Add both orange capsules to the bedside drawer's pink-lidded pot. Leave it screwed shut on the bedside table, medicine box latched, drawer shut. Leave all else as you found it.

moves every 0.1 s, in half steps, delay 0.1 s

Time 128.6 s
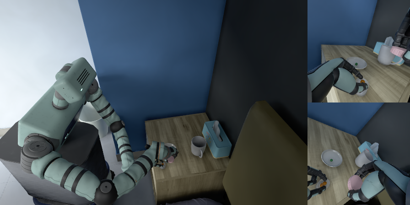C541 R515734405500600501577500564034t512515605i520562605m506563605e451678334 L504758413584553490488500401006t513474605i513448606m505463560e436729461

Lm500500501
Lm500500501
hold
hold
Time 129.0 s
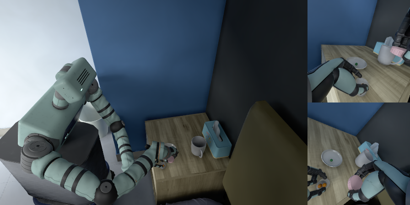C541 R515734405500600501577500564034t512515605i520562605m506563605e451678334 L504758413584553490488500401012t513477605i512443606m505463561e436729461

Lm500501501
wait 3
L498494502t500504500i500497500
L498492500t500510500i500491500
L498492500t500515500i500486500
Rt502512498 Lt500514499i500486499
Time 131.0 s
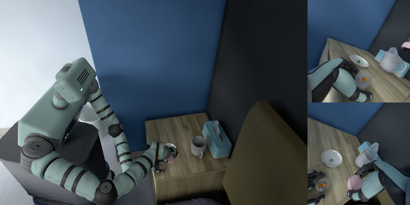C541 R515734405500600501577500564034t513515605i520562605m506563605e451678334 L505765413596529500500500400037t513495604i512426605m505464563e437725450

hold
hold
hold
L499496504m500499500
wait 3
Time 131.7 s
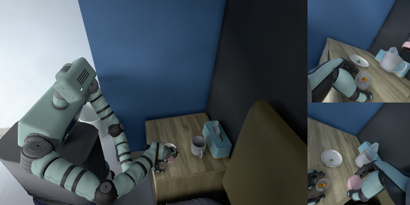C541 R515734405500600501577500564034t513515605i520562605m506563605e451678334 L505765413596530500500500400038t513495604i512426605m505463562e437725451

R486512512500488500500 L496496501498500498500
R471530524500476500500 Lt500497500i500504500
R460544532500470500500 L496496501t500495500i500506500m500501500e508496497
R454552535500464500500t500512498m500495499 Li500506500
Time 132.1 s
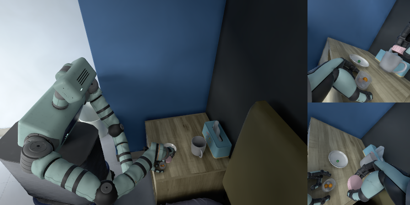C541 R510741409500600500566500575034t513515605i520562605m506563605e450683335 L504765413596529499499500400034t513493604i512429605m505463563e437725451

R463558527500462500500 Lt500496500i500506500
R478558517500466500500 Lt500496500i500505500
R489548508500476500500 Lt500496500i500505500
R494532503500484498500 Lt500496500i500505500
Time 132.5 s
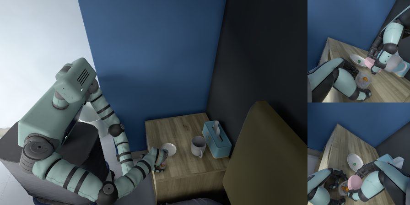C541 R505753413499600500547500588034t512515605i520562606m506563605e449689338 L504765413596529499499500400027t513489604i512435605m505464563e438725451

R498516500 Lt500496500i500504500
R498502500500498500500 Lt500496500i500504500
R498496500 Lt500496500i500504500
Lt500496500i500504500
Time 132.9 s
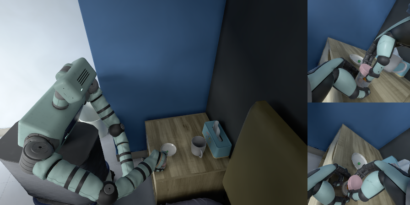C541 R505756413500600500543500590034t512515605i520562606m506563605e448693340 L504765413596529499499500400021t513485604i513439605m505464562e438725451

Lt500498500i500502500
R498498500 Lt500494499i501506499m500500498
R498500500 Lt501490498i502510498m500500497
R498502500
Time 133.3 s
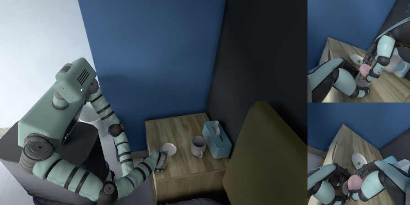C541 R505757413500600500543500590034t512515605i520562606m506563605e448693340 L504765413596529499499500400019t513483604i513440605m505464561e438725451

R498502500 Lt501489498i501512497m500500497
hold
Lm500500497
Lt501491498i501509498
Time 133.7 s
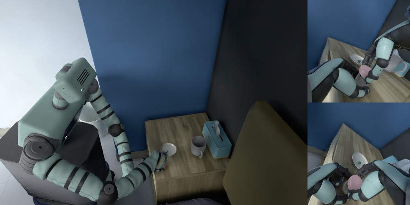C541 R505757413500600500543500590034t512515605i520562606m506563605e448694341 L504765413596529499499500400018t513483604i513441605m505464558e438725451

Lt500492499i501508499m500500497
R498498500
R498502498 Lm501500498
R498506498500498500500 Lm501499498
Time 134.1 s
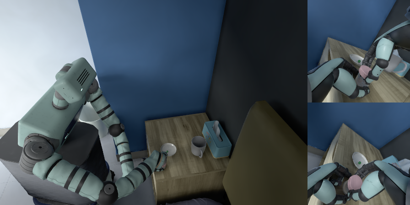C541 R505758413500600500543500590034t512515605i520562606m506563605e448694341 L504765413596529499500500400018t513483604i513441606m505464555e438725451

R500504500500492500500
R502500502500484500500
R498498502498480500500
R494498503500480498500 Lt501491498i501510497m500500499
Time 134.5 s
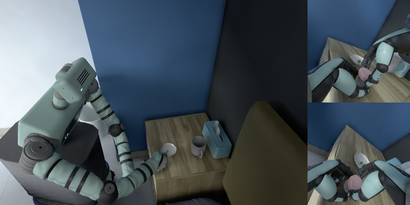C541 R505759413500600500535500594034t512515605i520562605m506563605e448695342 L504765413596529499499500400019t513483605i513440606m506462554e438725451

R492498501500478498500 Lt501492499i501509498
R492498497500478500500 Lt501491498i501510497
R495498497500480500500 Lt500490498i501511497
R499498496500480500500 Lt500489498
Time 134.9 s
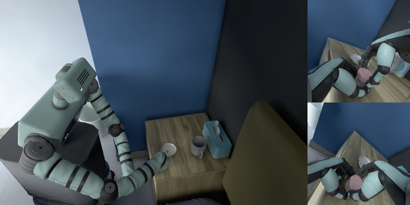C541 R504759413500600500519500598034t512515605i520562605m506563605e448696344 L504765413596529499499500400019t513483604i513441605m506462553e438725451

R504498497500480500500
R504498499500480500500
R500500502498480500500
R496502503498480500500
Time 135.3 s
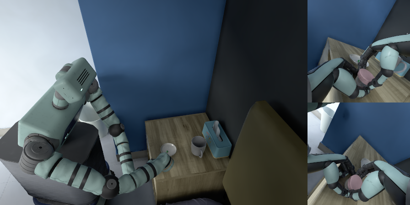C541 R505760412500600501503499600034t512515605i520562606m506563606e449697349 L504765413596529499499500400019t513484604i513441605m506463553e438725451

R494500503500480500500
R496500501500482498500 Lt501492499i501507499
R496500501500488498500
R496500501
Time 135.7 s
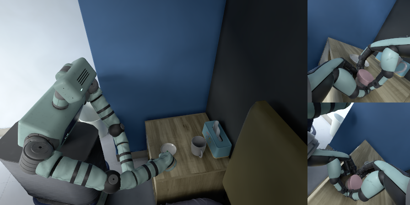C541 R505760413500600500489500599034t514515605i520562605m506563605e449697354 L504765413596529500500500400019t513484605i512441605m506463553e438725451

hold
hold
R498500500498512500500
R498500500498530500500e497500476
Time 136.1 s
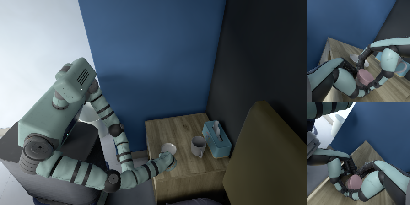C541 R505760413500600500492500600034t514515605i520562605m506563605e449697354 L504765413596529500500500400019t513484605i512441605m506463553e437725451

R500502498498564500500
R499502496498594500500
R497500496502598500500
R496502499502592500500e492500469 Lt501490498i502508498
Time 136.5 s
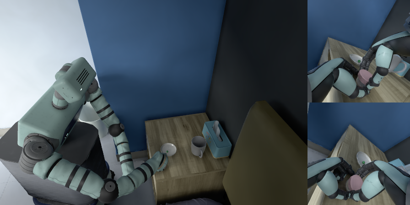C541 R505760412500600498541502591034t510516604i521562605m506564606e448695344 L504765413596529499499500400019t512484605i512441605m506463553e437725450

R494502501502592500500t505511498m499493498 Lt501489498i501509498
R496500501502600498500 Lt501487498i501510498
R498500500500606498500 Li501509498
R498498502500610498500
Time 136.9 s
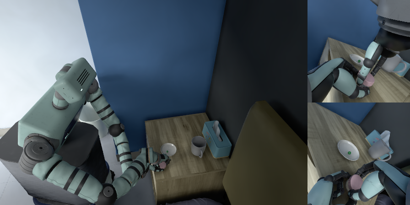C541 R505760412498600500595502531034t513516604i520563606m505564605e445701343 L504765413596529499499500400019t512484605i513442605m506463553e438725451

R498498502499612496500
R498498500497612496500e488536599
R496498501498590498500t500506499i499496499m500497499
R494498501498546498500t500501500i500499500m500500501
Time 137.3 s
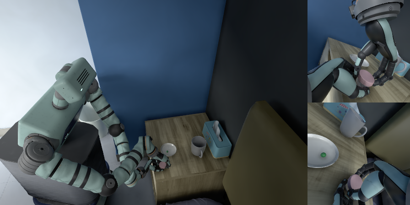C541 R506760412499600500592501461034t514516604i520563606m505563605e443708357 L504765413596529499499499400019t512484605i513442605m506463553e438725451

Rt500499500i500501500m500501500
R498498500500504498500t500498500i500501500m500501500
Rt499498500i500502500m500502499
Rt499497500i500502500m500503500
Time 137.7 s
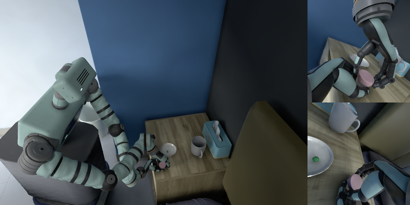C541 R505761412500600500586500449038t514514604i521565606m505565605e442710363 L504765413596529499499499400019t512484605i513441605m506463553e437725451

Rt499496500i499505500m500504500
Lt502490498i501509498
Ri499502500 Lt502492499i501507499
Rt500497500
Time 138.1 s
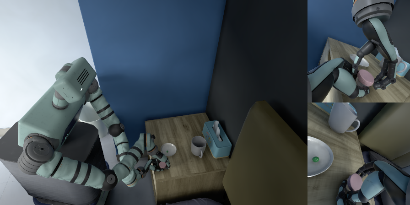C541 R505761413500600500586500449045t513512604i520570606m505569605e442710363 L504765413596529499500500400019t513483605i513441605m506463553e437725451

R498494500500482500500t499497500
R498490500500446500500 Lt500492498
R498490498500420500500e513472421
R498494498500410500500t500500501e515462421
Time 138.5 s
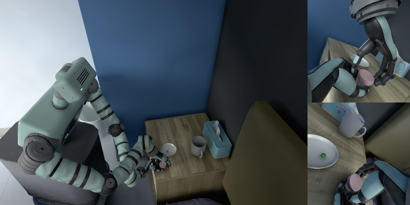C541 R505760413500600499597500475047t513509604i520569606m505569605e442709357 L504765413596529499500500400019t514483605i513440606m506463553e437725451

R498496500502408502500t500501500
R498498500502408502500
R498498498502408502500
R498500498502408502500
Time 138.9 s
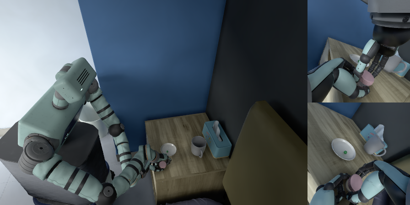C541 R505760413499600499586501551047t513510604i520569606m505569605e446698341 L504765413596529499500500400019t513483604i513440606m506463553e438725451

R502498498502428500500t500505500i500496500m500495500
R504496497502464498500e510478503
R502496498502490500500t497505500i500495500m500495500 Lt501490499i500509498
Rt498504500i500495500 Lt502488498i501510497
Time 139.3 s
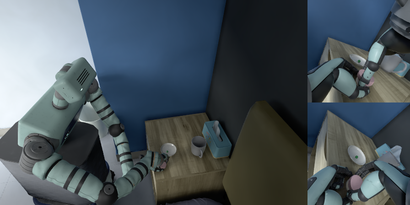C541 R505760413500600500565500576038t515515605i520566606m505566605e448693339 L504765413596529500500500400019t513484604i513441605m506463553e437724450

Rt498500500i500494500m500500499
Ri500499500m500499500
Rt499504499i500498499m500497499
Rt499509499i500496499m500495499
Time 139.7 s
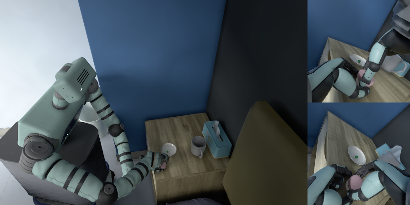C541 R505760413500600500565500576037t514515605i520564606m505565605e448693339 L504765413596529499500500400019t513484604i513442605m506463553e437724450

Rt499511498i499494499m500494499
hold
Rt500510498i499494499m500494499
hold
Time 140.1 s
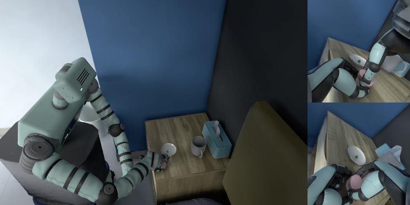C541 R505760412500600500565500576035t514517604i520563605m505565605e448693339 L504765413596529499500500400019t513484604i513442605m506463553e437724450

hold
Rt501519495i499489498m500489497 Lt501493499i501505499
Rt503532489i498483496m500483495 Lt500499500i500501500
Rt504538484i498479494m499479493 Lt500501500i500499500
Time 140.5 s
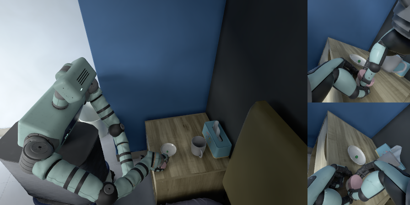C541 R505760412500600500565500576034t514517604i520563605m505564605e448693339 L504765413596529499500500400020t513484604i513441605m506463553e437724450

Rt504538483m499480492 Lt500502500i500499500
Rt504539482i497478493m500479492 Lt500502500i500498500
Lt500503500i500497500
Rt504538483m500479492
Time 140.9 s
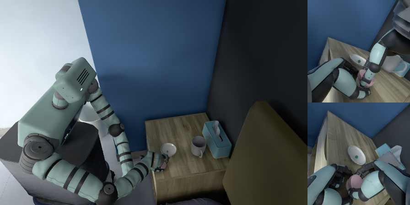C541 R505760412500600500565500576032t514518604i521562605m505563605e448693339 L504765413596529499500500400023t513487604i513439605m506463553e437724450

Lt500501500
hold
hold
hold
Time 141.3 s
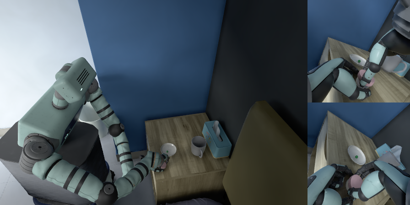C541 R505760412500600500565500576032t515518604i520562605m504563605e448693339 L504765413596529499500500400026t513488604i513437605m506463553e437724450

hold
R498500500 L500496500
R498504500 L502496498
R498506500 L502496498
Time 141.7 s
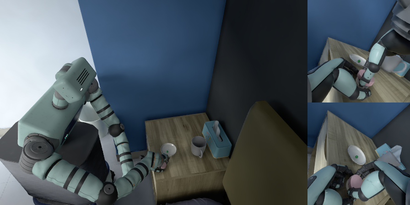C541 R505761412500600500565500576032t515518604i520562605m504563605e448693339 L505765413596529500500500400026t513488604i513437605m506463553e437724450

R498508500
R496508501
hold
R498508500 Lt500496500i500502500m499501510
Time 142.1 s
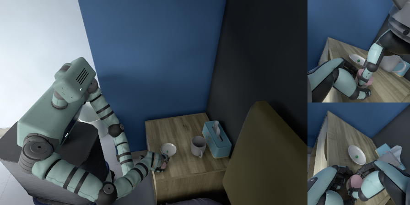C541 R505761413500600500565500576032t515518604i520562605m504563605e448693340 L505765412596529499500500400026t513488604i513437605m506463553e437724449

Lt500494500i500504500
hold
Lt500495500i500499500m500499503
Lt500499500
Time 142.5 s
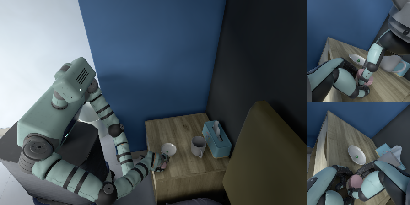C541 R505761413500600500565500576032t515517604i520561605m504562605e448693340 L505765412596529499500500400020t513483605i513438605m505464562e437724449

Lt501486497i502515497m500500499
Lt503471490i504530490m500500497
Rt502539482 Lt504466486i505534485
Lt502473491i501527490m501500497
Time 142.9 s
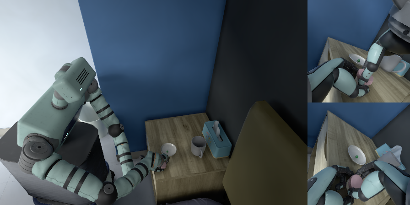C541 R505761413500600500565500576032t515517604i520561605m504562605e448693340 L505765412596529500500500400016t514481604i518440605m505464561e437724449

Lt502469488i499531487m501500497
Lt504466485i504534484
Lt506462482i506537481m500500497
Lt505465484i505535483
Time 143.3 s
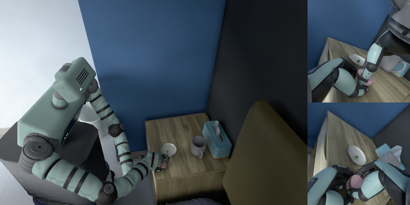C541 R505761413500600500565500576032t514518604i520561605m504562605e448693340 L505765412596529499499500400016t512480604i514440605m505463558e437724449

Lt506463482i506537481m500500497
R498508498500510500500 Le510494499
R498508498500520500500 Lm500500498
R496508499498528500500 Lm500499498
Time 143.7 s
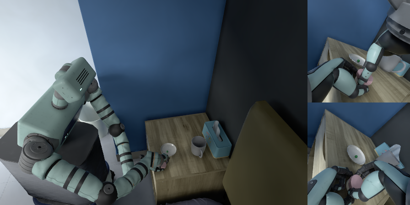C541 R505761413500600501569499573032t514518604i520561605m504563605e448694340 L505765412596529499499500400016t512480604i513440605m505463555e438723449

R496508499498534500500 Le508494497
R498508498500536500500
R498508498500536500500
R498508500498538500500
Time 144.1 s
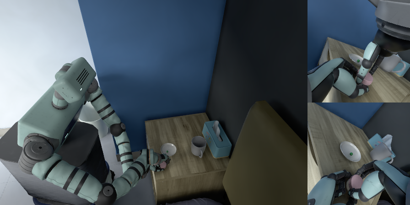C541 R505761413500600500586500551032t512518604i520561605m504563605e446698341 L505765412596529499499500400016t513480604i513440605m505462553e440723449

R498508498498538500500
R498506498500538500500
R498508498500538500500
R498508498500536500500e497516525
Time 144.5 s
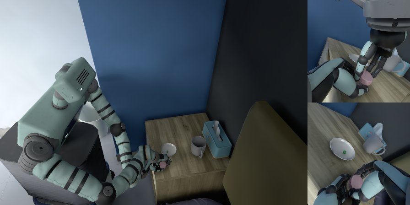C541 R505761413500600501597500524032t512518604i520561605m504563605e444703344 L505765412596529499499500400016t513480604i513440605m505462553e440723449

R498506498498536500500
R498506498498536500500
R498508498500534500500
R498508498500532500500 L496496503
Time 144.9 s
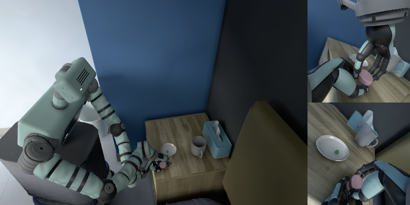C541 R506761413500600501600500499032t511518604i520561605m504563605e444705349 L505765412596529499499500400016t513480604i513440605m505462553e440723449

R498506498498528500500t507539482
R497506496498516500500
hold
hold
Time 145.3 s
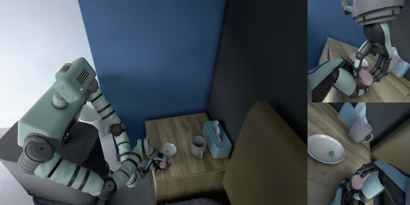C541 R506761413501600500599499487031t510518604i521561605m504563605e443707353 L505765412596529499499500400016t512480604i513440605m505462553e440723450

R499506496500514502500t510539482i496479493
R500506498500526502500
R497506496498530500500
R497506496498530500500e500504528 L496496503
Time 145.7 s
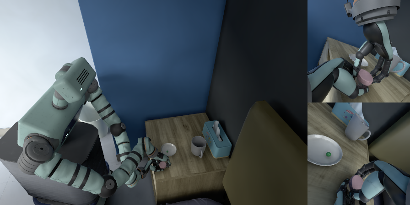C541 R506761413500600500596500473032t510517604i519561605m504563605e443708357 L505765412596529499499500400017t512480604i513440605m505462553e440723450

R499506496500528500500
R499506496500524500500t512540482
R497506496498516502500
hold
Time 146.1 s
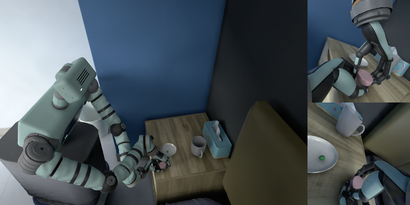C541 R506761413500600500591500459031t512517604i519559605m504563605e443709361 L504765412596529498498499400017t512481604i513441605m505462553e440723450

hold
R495500497500488500500
R495494497500474500500t507532488i498486496m500485495
R495494497500482500500t502511498i499495499m501494499
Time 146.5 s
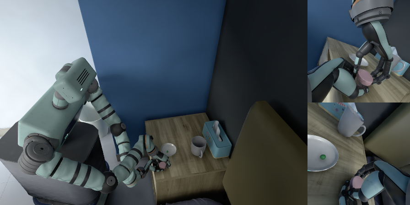C541 R506761413500600500595500468031t514517604i519559605m504563605e443708358 L504765412596529498498499400017t512481604i513441605m505462553e440723450

Rt498499500i501500500m500501500 L499496504
Rt498499500i500501500m500501500
Rt499499500i500501500m500502500
Rt499499500i499502500m500502500
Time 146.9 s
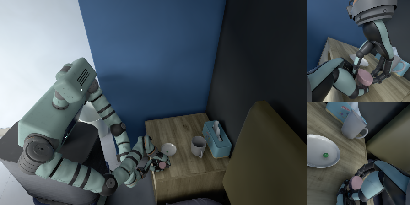C541 R506761413500600500596500471036t513514605i520562605m504565605e443708357 L504765412596529499499500400017t513481604i513441605m505462553e440723450

R498498498t499495499i499505500m500506500
Rt500488499i500513500m500511500
Rt500485499i500516500m501511500
Rt500485499i501509500m501506500
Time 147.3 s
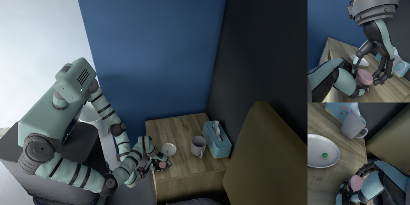C541 R506761413500600500595500470049t513510604i519570605m504572605e443708357 L504765412596529499500500400017t514481604i513441605m505462553e440723450

Ri501501500m501501500 Lt504464484i506533484
Rm500498500 Lt503470489i505528489
R498494500t501496500 Lt502475492i504523492
R498474500t501498500m500499500 L498496500t500491498i502508498
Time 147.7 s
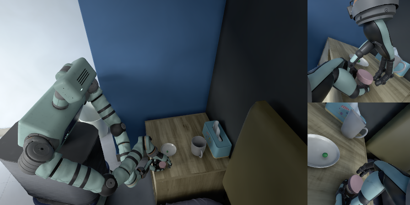C541 R506760413500600500595500470063t512499603i520575605m505575605e443708357 L504765412596529499500500400017t515481604i512441605m505462553e440723450

R498450500t501500501 Lt499500500i501500500
R491440495499496496500t500505501e507484481 L498494500t499501500i499499500
R480436489497494490500t500506501e503488467 Lt499501500i499499500
R469432480496490486500e496496456 Lt500502500i500498500
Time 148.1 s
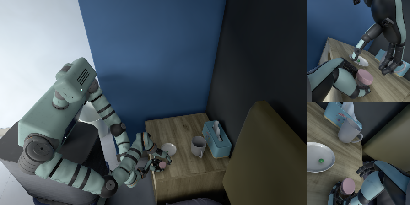C541 R504750412503600500596497472062t513500604i520574605m505575605e444707354 L505765412596529499500500400021t514484604i513439605m505462553e440723450

R460430473495486480500t500503500e488500445 Lt500506499i500495500m500500501
R455430470495486478500e486498443 Lt499512499i500488500m500500502
R456434472495486480500e487494449 Lt499512500i500487500m500502507
R462446477496488482500e488494459 Lt499508500i500492500
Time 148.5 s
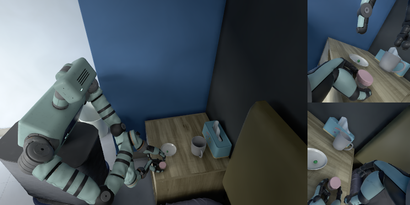C541 R495733405520598498597480484058t513504604i520574605m505575605e441706340 L505765412596529499500500400035t514493604i512428605m505463555e440723450

R473460484496492486500e492494473 L494494503m500501506
R485478492497496494500 L482490503m500499504
L468484502
L462482503500502500500
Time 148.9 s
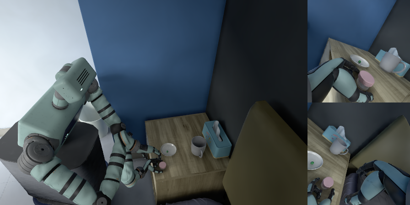C541 R492728403526597497596474488058t513504604i520574605m505575605e439705336 L502763412596529499499500400039t513496604i513425605m505464561e440723451

L458482504500504500500
L448478503500508502500e474526532
L438474503501512504500e447540540
R498496500 L432472504501514504500e433544540
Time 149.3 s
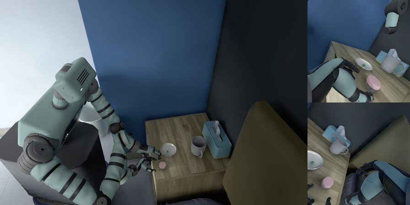C541 R492728403525597497596474488058t513504604i520574605m505575605e439705336 L490759412595532493493499400040t513497604i513425605m505463562e433731460

L432472504502516502500
L444476504502514500500
L458482504500510500500
L478490501
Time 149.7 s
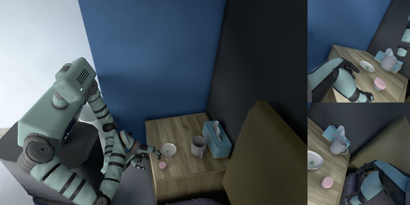C541 R492728403525597497596474488058t513504604i520574605m505575605e439705336 L478754413593534483482499402040t513497604i513425605m505463562e421737468

hold
L498498500502500500500
hold
hold
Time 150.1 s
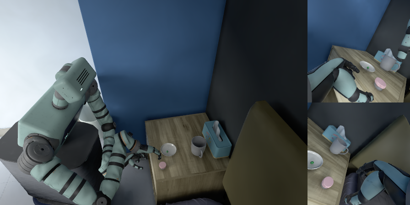C541 R492728403525597497596474488058t513504604i520574605m505575605e439705336 L477754413593534483482500402040t513497604i513425605m505463562e420737468

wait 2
L498498500
R500498502 L500500498
hold
L498496500
hold
